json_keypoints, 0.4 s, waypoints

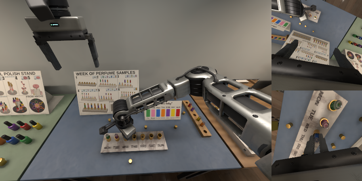R 339 6 70, 0 0 -100, 83 55 0, 15. L 431 131 423, 0 0 -100, 0 100 0, 110. Base. Camera 124 -13 547, 76 -12 -64, -16 -99 0
{"right": {"points": [339.4, 6.1, 190.0, 325.0, -3.2, 70.0, 353.9, 15.9, 70.1]}, "left": {"points": [431.4, 130.6, 542.6, 431.4, 195.7, 422.7, 431.5, 65.7, 422.6]}, "base": [0.0, 0.0, 0.000]}

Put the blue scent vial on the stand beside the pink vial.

{"right": {"points": [339.5, 6.0, 190.2, 315.4, -9.7, 70.2, 363.7, 22.2, 70.3]}, "left": {"points": [431.5, 130.7, 542.6, 431.5, 195.7, 422.6, 431.5, 65.7, 422.6]}, "base": [-0.1, 0.0, 0.000]}
